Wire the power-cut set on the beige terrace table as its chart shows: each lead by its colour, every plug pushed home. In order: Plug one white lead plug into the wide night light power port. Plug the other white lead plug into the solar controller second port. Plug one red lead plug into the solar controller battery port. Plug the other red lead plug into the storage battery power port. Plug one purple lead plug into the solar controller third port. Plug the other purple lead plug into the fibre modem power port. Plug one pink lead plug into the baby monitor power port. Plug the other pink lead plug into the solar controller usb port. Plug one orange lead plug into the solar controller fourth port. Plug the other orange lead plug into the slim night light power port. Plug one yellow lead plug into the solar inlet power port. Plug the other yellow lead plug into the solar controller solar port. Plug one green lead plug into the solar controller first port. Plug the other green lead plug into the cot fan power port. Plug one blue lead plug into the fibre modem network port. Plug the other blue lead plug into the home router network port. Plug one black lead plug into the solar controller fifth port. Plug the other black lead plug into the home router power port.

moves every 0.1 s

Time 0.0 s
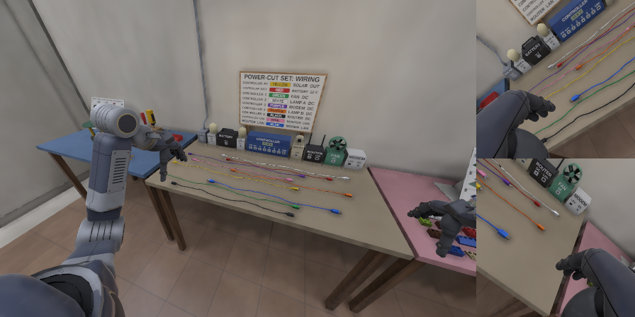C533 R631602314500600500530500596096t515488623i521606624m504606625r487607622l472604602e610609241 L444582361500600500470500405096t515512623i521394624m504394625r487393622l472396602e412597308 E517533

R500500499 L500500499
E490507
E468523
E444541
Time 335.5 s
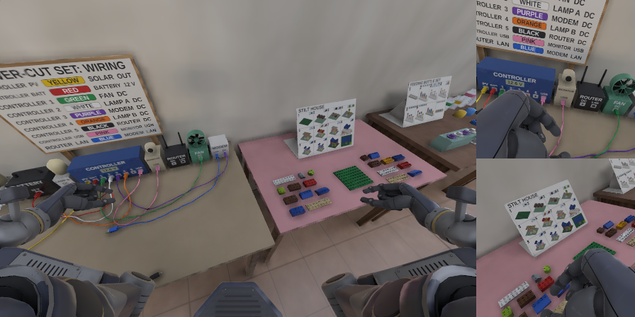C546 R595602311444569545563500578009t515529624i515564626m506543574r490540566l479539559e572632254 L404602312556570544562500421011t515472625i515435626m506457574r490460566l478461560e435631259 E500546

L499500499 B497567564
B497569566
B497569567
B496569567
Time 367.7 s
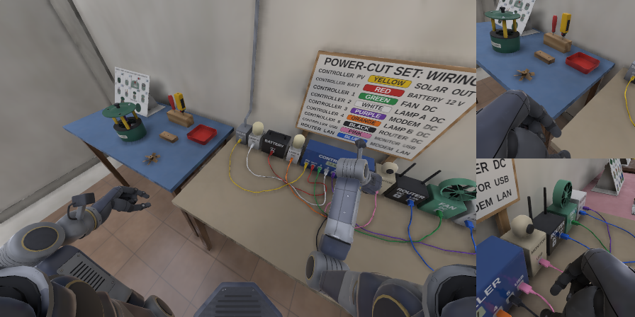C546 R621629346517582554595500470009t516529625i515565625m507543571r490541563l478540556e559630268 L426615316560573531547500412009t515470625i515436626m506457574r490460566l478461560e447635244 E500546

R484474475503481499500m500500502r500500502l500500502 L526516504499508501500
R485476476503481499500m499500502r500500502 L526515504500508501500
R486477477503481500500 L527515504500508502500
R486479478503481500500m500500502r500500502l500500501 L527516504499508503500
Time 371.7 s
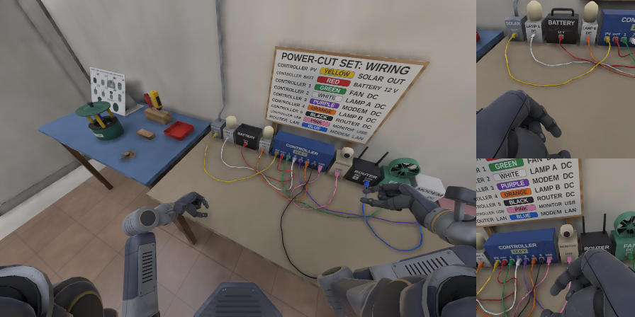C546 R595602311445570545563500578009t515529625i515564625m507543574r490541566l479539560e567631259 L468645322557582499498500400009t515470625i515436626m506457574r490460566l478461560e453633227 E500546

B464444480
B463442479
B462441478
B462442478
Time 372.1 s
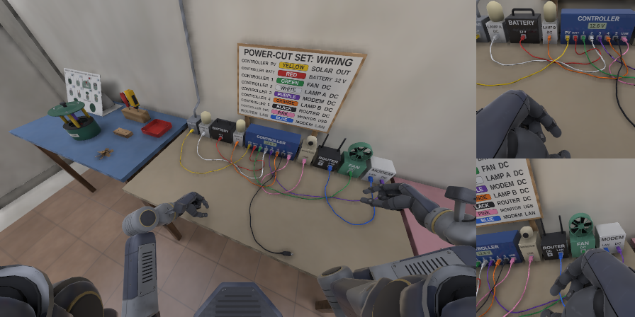C546 R595602311444570545563500578009t515529625i515564625m507543574r490541566l479539560e566631260 L468645322557582499498500400009t515470625i515436626m506457574r490460566l478461560e452633227 E500546

B463443479
B464444480
L499500500 B466446481
B468450482
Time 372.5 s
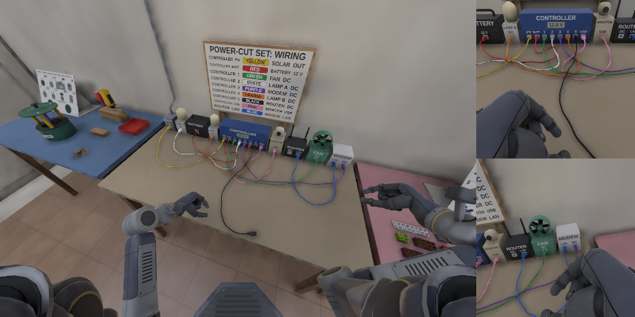C546 R595602311444570545563500578009t515529625i515564625m507543574r490541566l479539560e566631260 L468645322557582499498500400009t515470625i515436626m506457574r490460566l478461560e452633227 E500546

B471455484
B474460485
B478465487
B482471490
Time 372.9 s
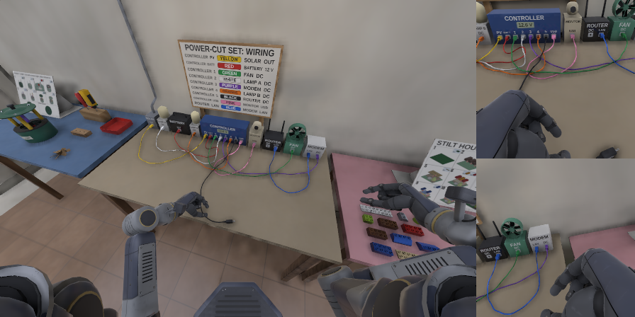C546 R595602311444570545563500578009t515529625i515564625m507543574r490541566l479539560e566631260 L468645322557582499498500400009t515470625i515436626m506457574r490460566l478461560e452633227 E500546

B486478492
B491485495
B496493497
hold
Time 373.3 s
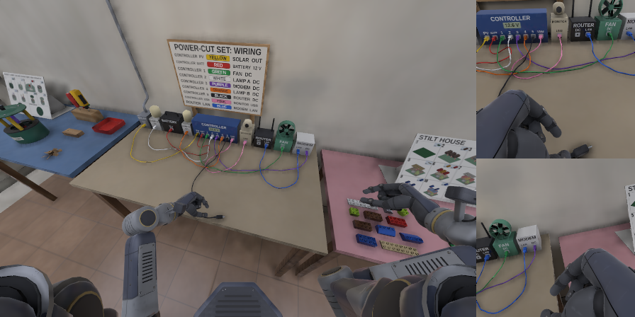C545 R595602312444570545563500578009t515529625i515564625m507543574r490541566l479539560e566631260 L467645322557582499498500400009t515470625i515436626m506457574r490460566l478461560e451633227 E500546

hold
hold
hold
L501501499
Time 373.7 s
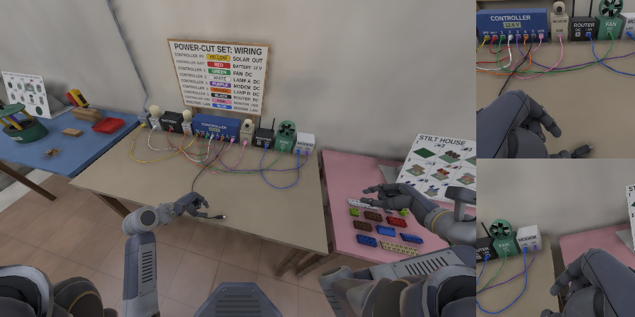C546 R595602311444570545563500578009t515529625i515564625m507543574r490541566l479539560e566631260 L468645322557582499498500400009t515470625i515436626m506457574r490460566l478461560e452633227 E500546

L505506500500498500500
L510513501500497500500
L515519501500494500500
L517523501500492500500
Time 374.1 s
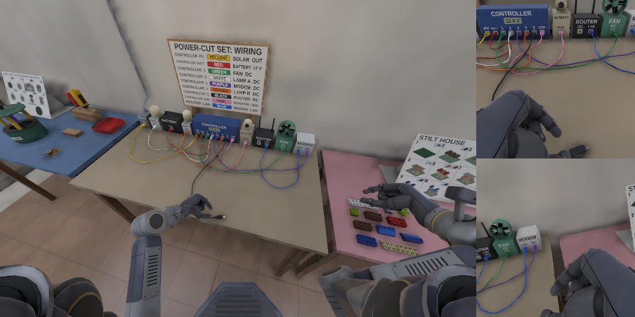C546 R595602311444570545563500578009t515529625i515564625m507543574r490541566l479539560e566631260 L472650323557582501503500400009t515470625i515436626m506457574r490460566l478461560e453632223 E500546

L516522501500494500500
L512520501500497500500
L507517500
L504514500501499500500
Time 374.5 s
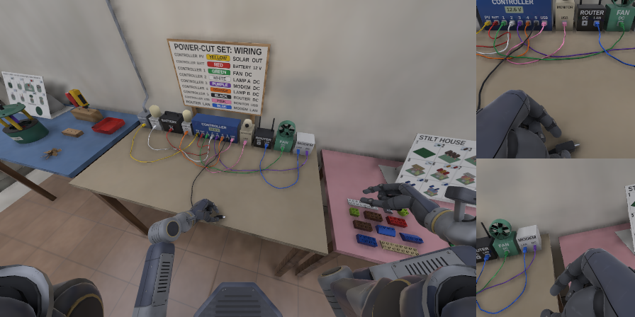C546 R595602311444570545563500578009t515529625i515564625m507543574r490541566l479539560e566631260 L477659323557582504508499400009t515470625i515436626m506457574r490460566l478461560e453631218 E500546

L502511500
L501509499
hold
hold
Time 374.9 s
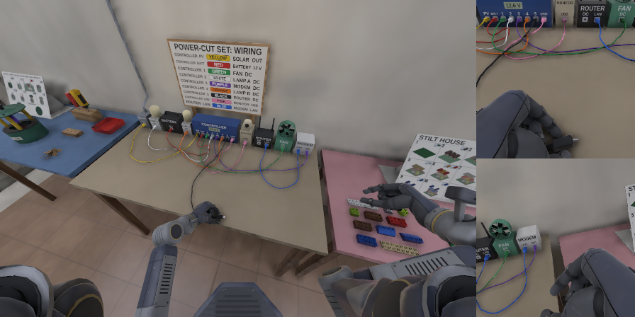C546 R595602311444570545563500578009t515529625i515564625m507543574r490541566l479539560e566631260 L478663323557582505509500400009t515470625i515436626m506457574r490460566l478461560e453630217 E500546

L499500500
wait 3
Lt500496500i501505500
Lt500495500i501506500
Lt500495500
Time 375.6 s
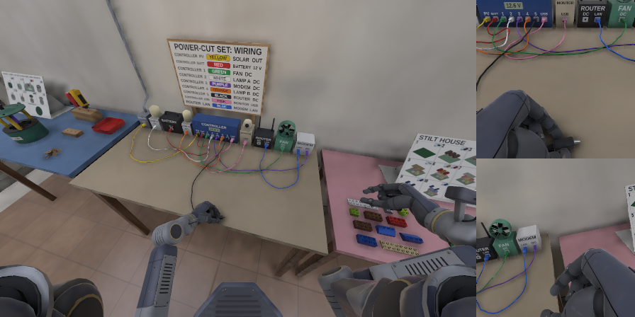C546 R595602311444570545563500578009t515529625i515564625m507543574r490541566l479539560e566631260 L478663323557582505509500400003t515467625i516440626m506457574r490460566l478461560e453630217 E500546

Lt499495500i500506500
Lt500496499i500505499
Lt501488496i502512496m500500498r500500498l501500498
Lt502481493i504518492m501500497r500500497
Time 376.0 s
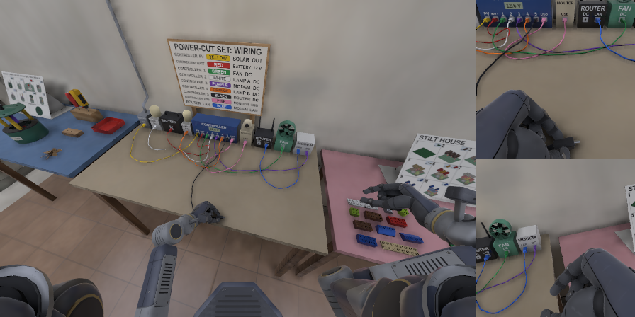C546 R595602311444570545563500578009t515529625i515564625m507543574r490541566l479539560e566631260 L478663323557582505509500400001t515466625i516443626m506457573r490460565l479461559e453630217 E500546

Lt501485494i502513494l501499497
Lt500491497i500508497m500500497r500500497
Lm500500497r500500497l501500497
Lt502492498m500500497l500500498
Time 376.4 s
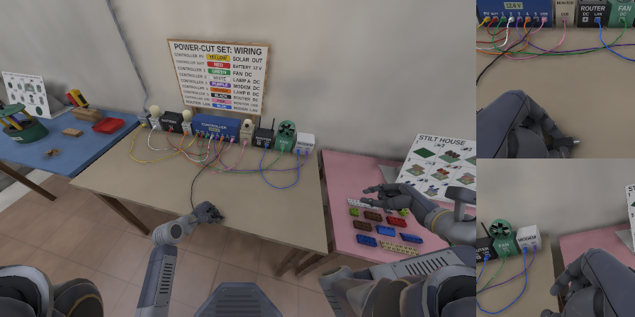C546 R595602311444570545563500578009t515529625i515564625m507543574r490541566l479539560e566631260 L478663323557582505509500400001t515465624i516442626m506456569r490460561l479460556e453630217 E500546

Lm500500497r500500497l500500498
Lm500500497l500500498
hold
Lm500500497r500499498l500499498
L499499499
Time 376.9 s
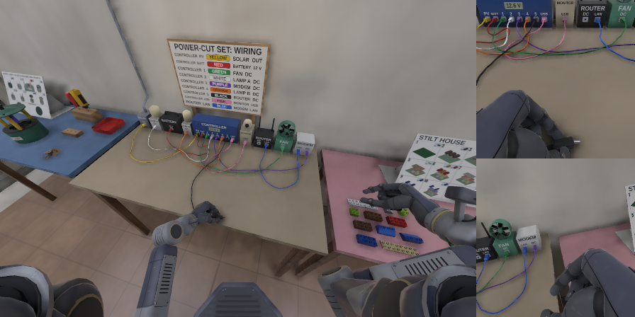C546 R595602311444570545563500578009t515529625i515564625m507543574r490541566l479539560e566631260 L478663323557582505509500400001t515465624i516442626m507456566r490460559l479460553e453630217 E500546

L498493499
L496486499m500499498r500499499l500499499
L494478500
L493474499
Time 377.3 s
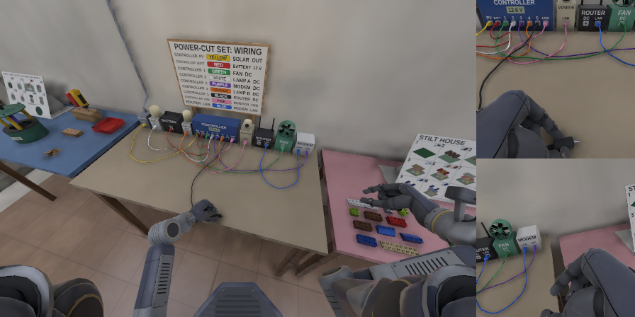C546 R595602311444570545563500578009t515529625i515564625m507543574r490541566l479539560e566631260 L476657323557582505509500400002t515465624i516442626m507455563r490458557l478459552e453631218 E500546

L493473499t501491497r500499499l500500499
L493474499
L494478499
L495484499
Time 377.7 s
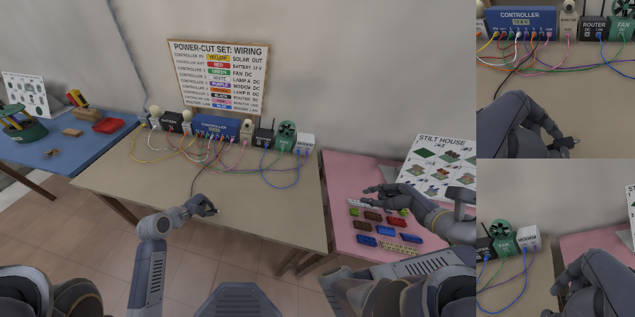C546 R595602311444570545563500578009t515529625i515564625m507543574r490541566l479539560e566631260 L473646323557582505509500400002t515465624i516442626m507455563r490458556l478459551e452632221 E500546

L497491499
hold
hold
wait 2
L500500500
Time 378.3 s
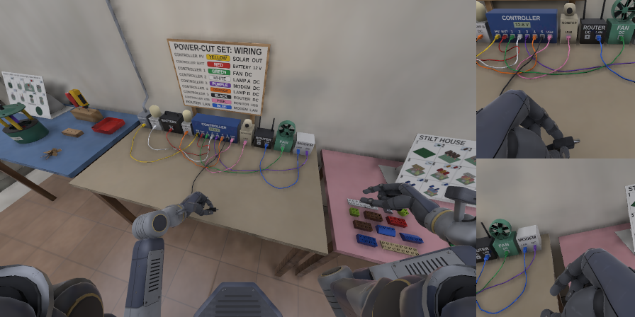C546 R595602311444570545563500578009t515529625i515564625m507543574r490541566l479539560e566631260 L473644323557582505509500400002t515465624i516442626m507455563r490458556l478459551e452632222 E500546

B502501497
B507502487
B514504472
B521506458
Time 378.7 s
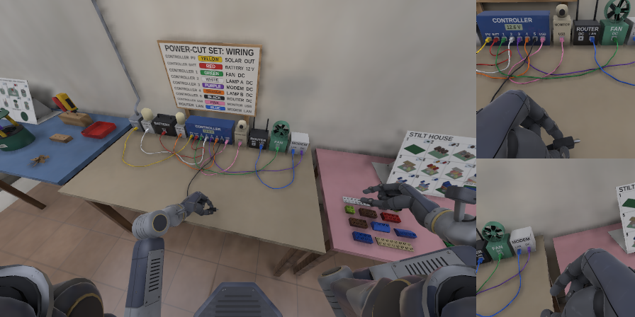C545 R595602312444570545563500578009t515529625i515564625m507543574r490541566l479539560e566631260 L473644323557582506509500400002t515465624i516442626m507455563r490458556l478459551e452632221 E500546

B527507447
B532508438
B536509431
B537509428
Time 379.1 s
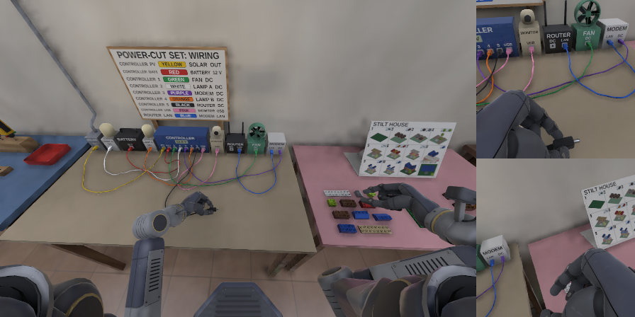C546 R595602311444570545563500578009t515529625i515564625m507543574r490541566l479539560e566631260 L473644323557582505509500400002t516465624i516442626m507455563r490458556l478459551e453632219 E500546

B537509428
B535509431
B532508438
Lt500492498r499499500 B527507447
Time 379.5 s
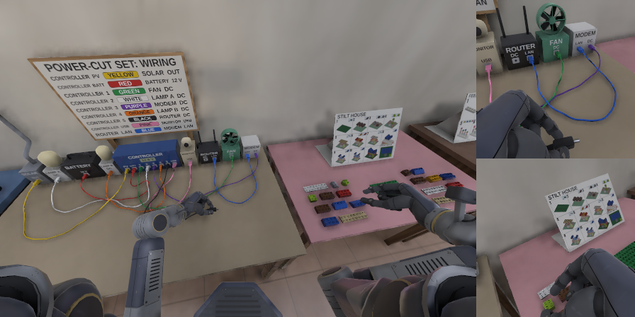C546 R595602311444570545563500578009t515529625i515564625m507543574r490541566l479539560e566631259 L473644323557582505509500400002t515465624i516442626m507455563r490458556l478459551e453632220 E500546

B521506458
B514504471
B507502486
hold
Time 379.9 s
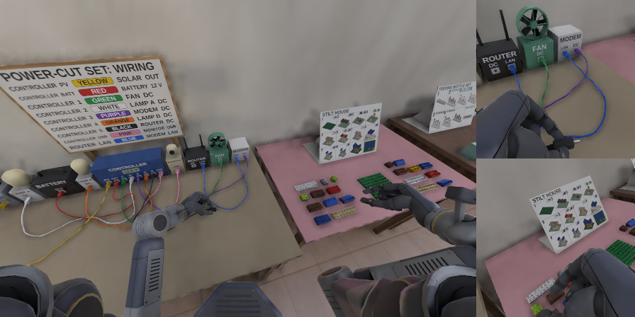C546 R595602311444570545563500578009t515529625i515564625m507543574r490541566l479539560e566631259 L473644323557582505509500400002t515466624i516442626m507455563r489457556l478459551e452632222 E500546

hold
hold
hold
hold
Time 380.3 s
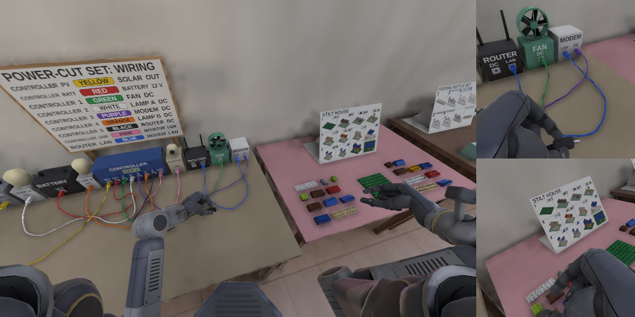C546 R595602311444570545563500578009t515529625i515564625m507543574r490541566l479539560e566631259 L473644323557582505509500400002t515466624i516442626m507455563r489457556l478459551e452632222 E500546

hold
hold
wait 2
L497496503500498500500
L494492507500495500500
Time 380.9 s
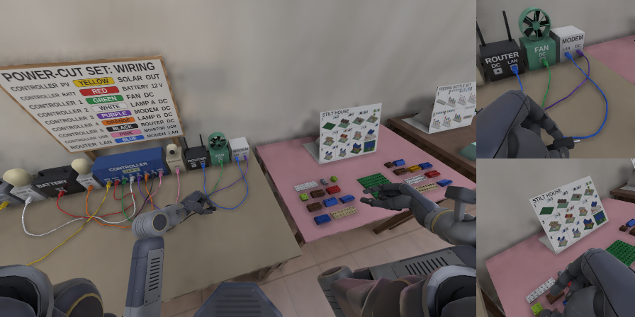C546 R595602311444570545563500578009t515529625i515564625m507543574r490541566l479539560e566631260 L472643324557582507511500401002t515466624i516442626m507455563r489457556l478459551e452632223 E500546

L491492511500490500500
L488493513500486500500
L487494515500483500500
L486494518501481500500t501493498i501508497
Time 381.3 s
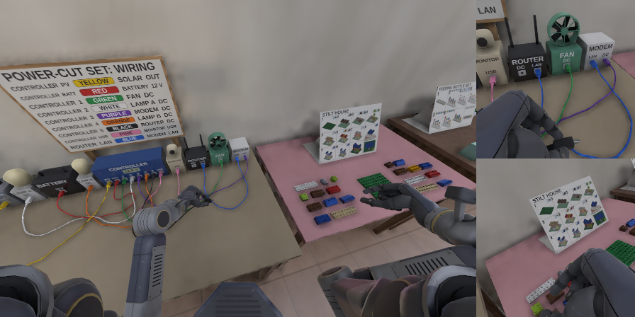C546 R595602311444570545563500578009t515529625i515564625m507543574r490541566l479539560e566631260 L467640331554582519533500406002t515466624i516442626m507455563r489457556l478459551e451633225 E500546

L486495519501481500500
L486497518500481501500
L486498518500481501500
L487498519500481500500
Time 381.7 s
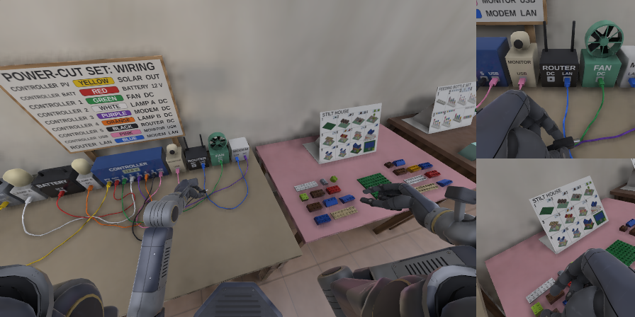C546 R595602311444570545563500578009t515529625i515564625m507543574r490541566l479539560e566631260 L460639340546582534558500419002t515466624i516442625m507455563r489457556l478459551e449634230 E500546

L487498519500481500500
L488500518500481500500
L488501517500481500500
L489500518500481500500
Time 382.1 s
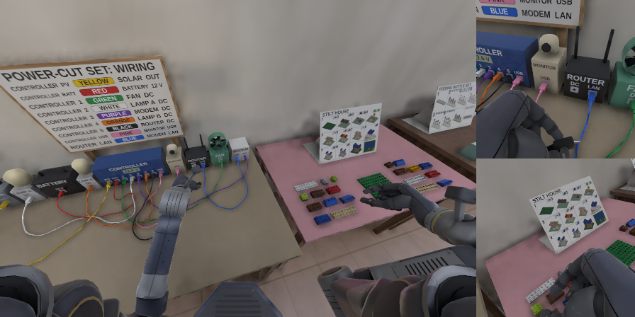C546 R595602311444570545563500578009t515529625i515564625m507543574r490541566l479539560e566631260 L455639349535582545579500439002t515466624i516442625m507455563r489457556l478459551e445635239 E500546

L490501518500481500500
L490502517500481500500
L491502517500481500500
L491503517500481500500
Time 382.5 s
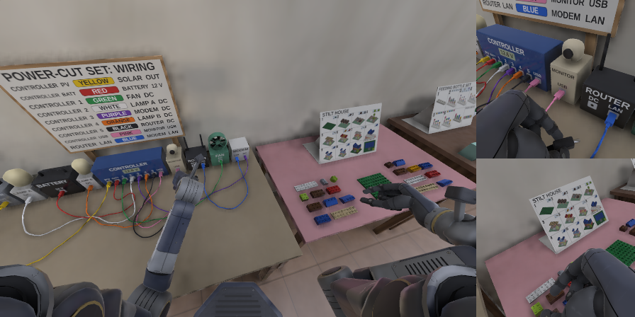C546 R595602311444570545563500578009t515529625i515564625m507543574r490541566l479539560e566631260 L450640357521582553593500463002t515466624i516442625m507455563r489457556l478459551e443634251 E500546

L492504517500481500500
L492505517500481500500
L493505516500481500500
L494506516500481500500
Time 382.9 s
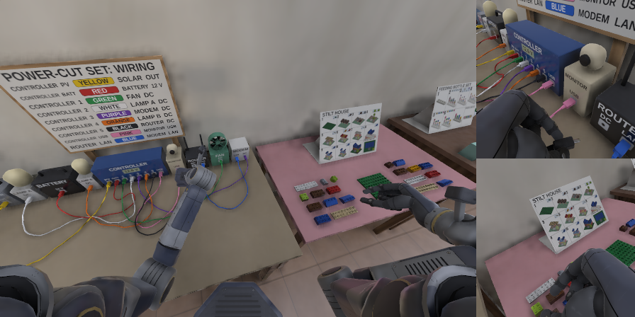C546 R595602311444570545563500578009t515529625i515564625m507543574r490541566l479539560e566631259 L446642365505582557600500492002t515466624i516443625m507455563r489457556l478459551e443631265 E500546

L495507516500481500500
L495508517500481500500
L496509517499481500500
L496511516499482500500
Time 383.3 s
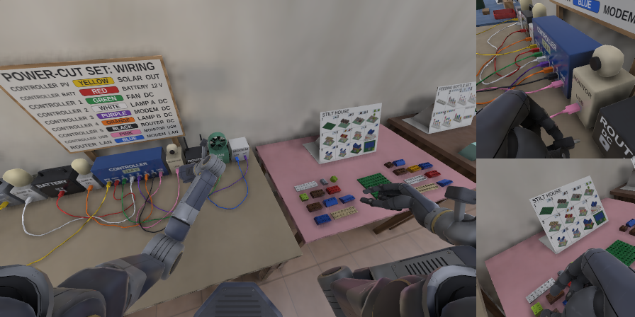C546 R595602311444570545563500578009t515529625i515564625m507543574r490541566l479539560e566631259 L444646372488582555598501521002t515466624i516443625m507455563r489457556l478459551e447625279 E500546

L498512515500485500500t500491497l501500501
L499512513500488499500
L500513512500493499500t501489497i502509497l501500500
L501514511t501488496i502511496
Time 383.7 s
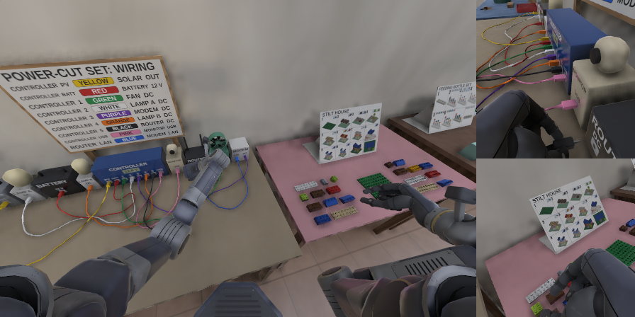C546 R595602311444570545563500578009t515529625i515564625m507543574r490541566l479539560e566631259 L443652378480583553594500535002t515465624i516442625m507455563r489457556l478459551e451619288 E500546

L501512508t501493498i501507498
L501509505
L501505502
hold
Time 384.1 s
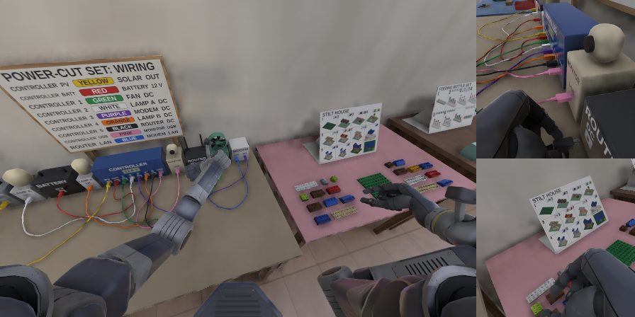C546 R595602311444570545563500578009t515529625i515564625m507543574r490541566l479539560e566631259 L444656381480583553594500535002t515465624i516442625m507455563r489457556l478459551e453617291 E500546

hold
hold
hold
L498500503501499500500
L498500506501498500500
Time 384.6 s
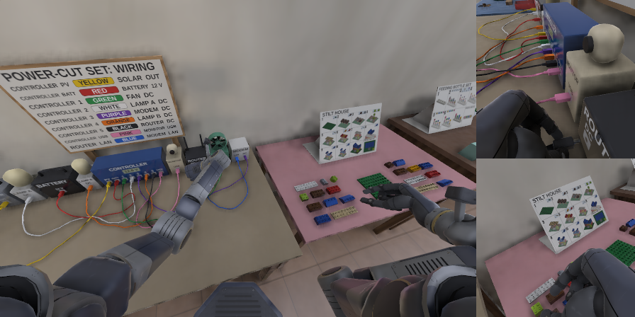C546 R595602311444570545563500578009t515529625i515564625m507543574r490541566l479539560e566631259 L443656382480582553593500536002t515465624i516442625m507455563r489457556l478459551e453616291 E500546

L498499507
L498499505
L498499503
L499500503
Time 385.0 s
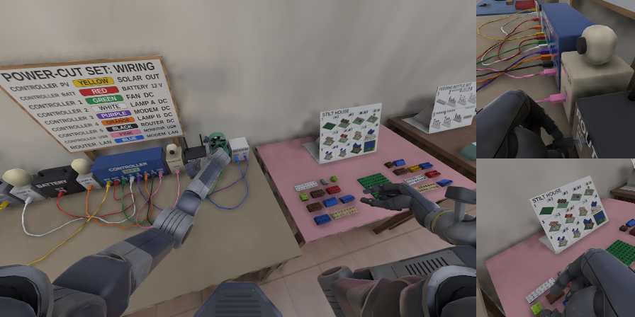C546 R595602311444570545563500578009t515529625i515564625m507543574r490541566l479539560e566631259 L443656384479582553593500537002t514465624i516442625m507455563r489457556l478459551e454614294 E500546

L499500502
Lt502492498i501509497
Lt503490497i502511496
Lt503489497i502512496
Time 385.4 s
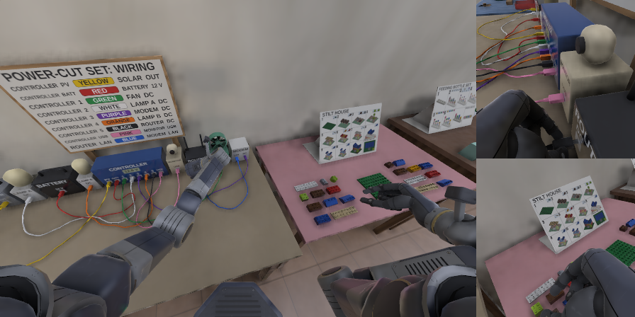C546 R595602311444570545563500578009t515529625i515564625m507543574r490541566l479539560e566631259 L443656384479582553593500537002t514465624i516442625m507455563r489457556l478459551e454613294 E500546

L499499501t503485495i503516494
L499499502500498500500t504477491i505523490
L499500503500496500500t504474489i505525488
L499500504500495500500
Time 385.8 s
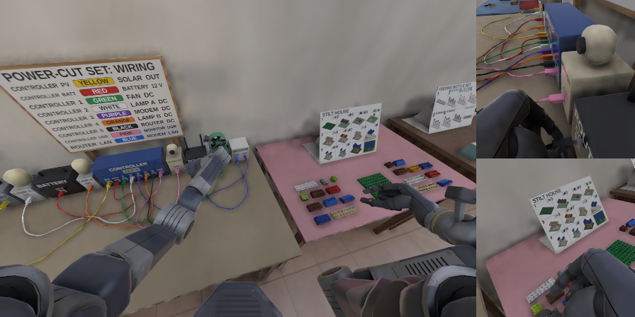C546 R595602311444570545563500578009t515529625i515564625m507543574r490541566l479539560e566631260 L443656385477582552592500540000t513464624i516443625m507455563r489457556l478459551e455612296 E500546

L499500506501495500500i505525488
L499500507501495500500t506476490
L499499507501495500500
L499499507501496500500
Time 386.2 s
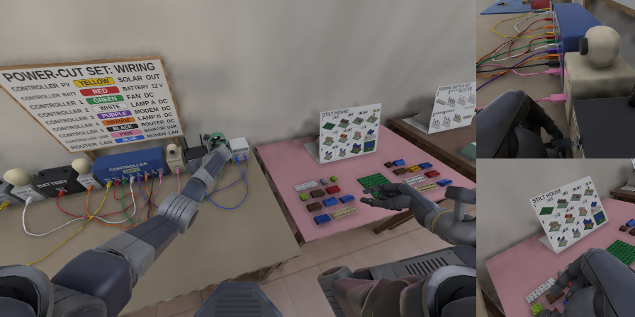C545 R595602311444570545563500578009t515529625i515564625m507543574r490541566l479539560e566631260 L442656387473582550588500548000t511463623i516442625m507455563r489457556l478459551e458606301 E500546

L500500507501497500500t509476491i505526488
hold
hold
hold
L498500504
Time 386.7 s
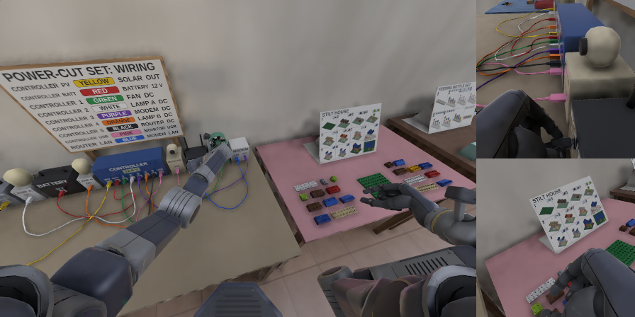C545 R595602311444570545563500578009t515529625i515564625m507543574r490541566l479539560e566631260 L443656387471582549587500550000t512463623i516442625m507455563r489457556l478459551e460602303 E500546

hold
Lt510477490i505526488
hold
L498501502500504500500
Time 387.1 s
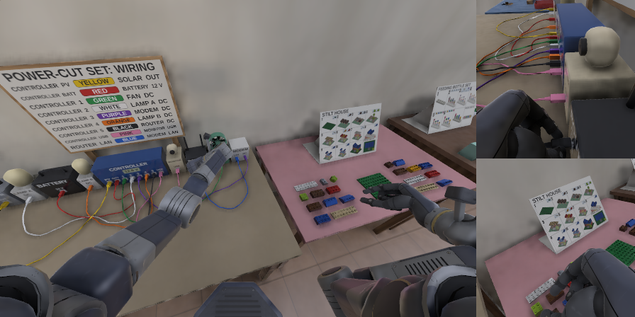C545 R595602311444570545563500578009t515529625i515564625m507543574r490541566l479539560e566631260 L443656387472582549587500550000t512463623i516442625m507455563r489457556l478459551e460602303 E500546

L498500499500508500500
L497500496501510500500
L498500495501509500500
L498500495500505500500
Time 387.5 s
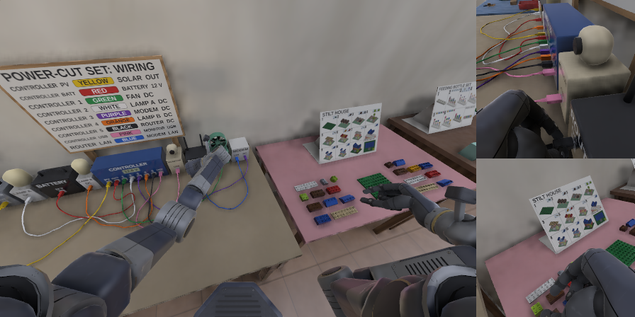C546 R595602311444570545563500578009t515529625i515564625m507543574r490541566l479539560e566631259 L443656386478582553592500538000t515464624i516443625m507455563r489457556l478459551e455611296 E500546

L499500496500502500500
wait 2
Lt503480493i503519492
Lt501493498i501507498
Lt500501500i500499500
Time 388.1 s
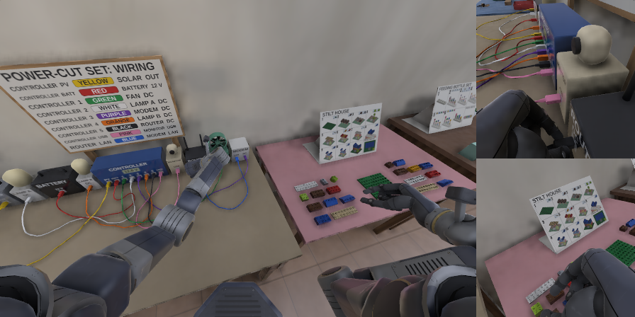C546 R595602311444570545563500578009t515529625i515564625m507543574r490541566l479539560e566631259 L443656385479582553593500536001t516465624i516443625m507455563r489457556l478459551e454613295 E500546

Lt500502500i500498500
Lt501503500i500497500
Lt500503500i499496500
hold
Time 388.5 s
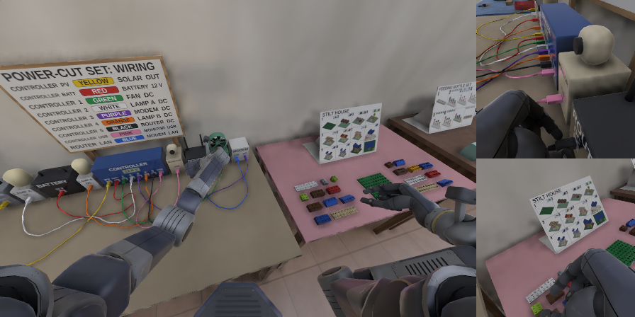C546 R595602311444570545563500578009t515529625i515564625m507543574r490541566l479539560e566631259 L442656385479582553593500537007t517469625i516440625m507455563r489457556l478459551e454613295 E500546

Lm500500501r500501501l500500501
Lt499501500i500498500m500502504r500502503l500500503
Lt499500500m500501507r501503504l500501503
L500498499m500500505r500502506l501502505
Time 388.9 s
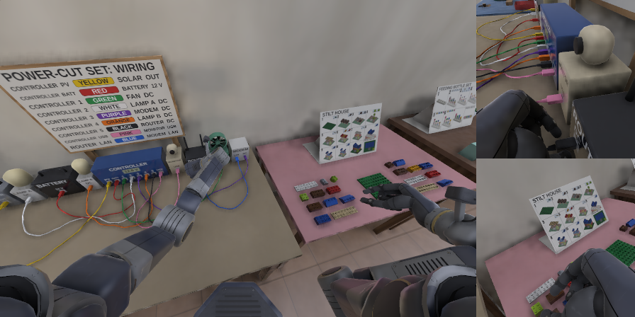C546 R595602311444570545563500578009t515529625i515564625m507543574r490541566l479539560e566631259 L442656385479582553593500537009t516470625i515436625m507457567r490459559l478459553e454613295 E500546

L499488493t499500500m500500503r500500504l500501503
L498476486m500500502r500500504l500500503
L494468477500502500500l500500502
L490464469501505500500m500500502r500500502e481521476
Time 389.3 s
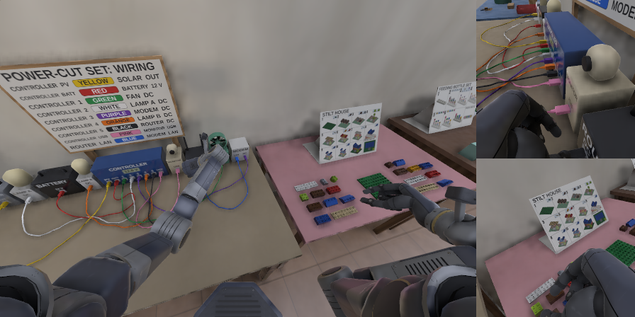C546 R595602311444570545563500578009t515529625i515564625m507543574r490541566l479539560e566631259 L441647380480582553594500535009t515470625i515436625m507457570r490460564l478460557e451617290 E500546

L485464464502509501500m500500502r500500502
L482467462502513501500m499500502l501500501
L480470461502516501500m499500502
L479471461503518501500m500500502
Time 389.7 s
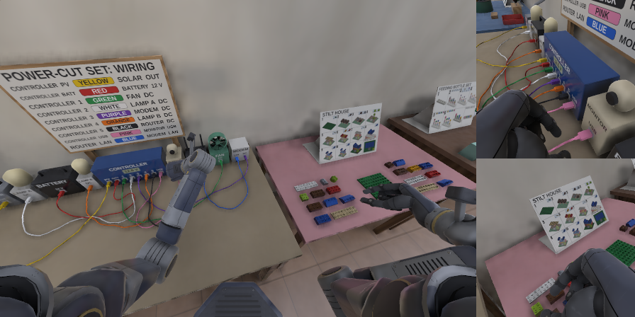C546 R595602311444570545563500578009t515529625i515564625m507543574r490541566l479539560e566631259 L435632364490581558598500518009t515470625i515436625m506457572r490460566l479460559e443628274 E500546

L478473461503519501500l500501501
L478475462503519500500
L478477464503518500500
L478479465503518500500
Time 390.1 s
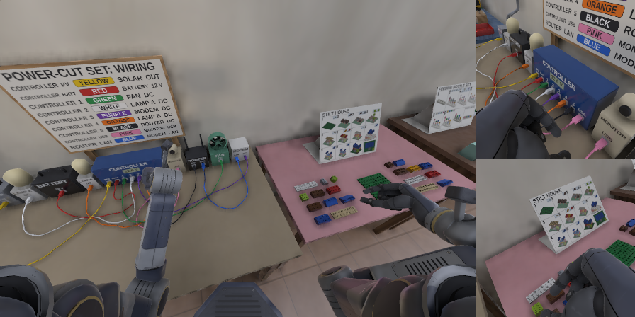C546 R595602311444570545563500578009t515529625i515564625m507543574r490541566l479539560e566631260 L426621348507578562599499489009t515470625i515436625m507457574r490460566l479461560e441634255 E500546

L479480466503518500500
L479481467503518500500
L479482468503519499500
L479483469502519499500
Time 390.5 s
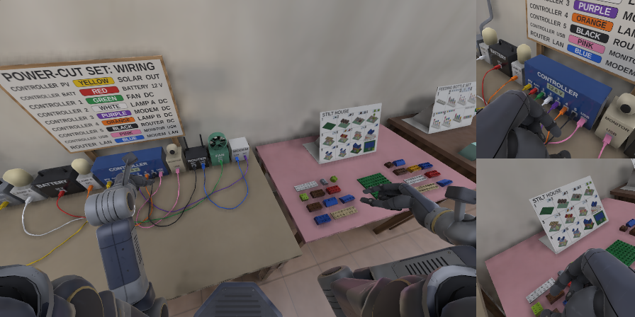C546 R595602311444570545563500578009t515529625i515564625m507543574r490541566l479539560e566631260 L417613334525575561593499462009t515470625i515436625m507457574r490460566l479461560e445635244 E500546

L481484470502519499500
L482485472503519498500
L482486473503519498500
L483487475502519498500
